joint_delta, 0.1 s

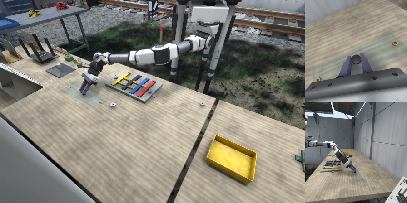R joints 42 92 103 61 129 61 -77, 561 -730 33, 54 -49 -68, -67 -74 0, 27. Torso joints 625. Base. Camera 1218 -251 615, -72 -6 -70, -8 100 0

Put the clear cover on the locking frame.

R500517510504481499499473 T497 B500500500
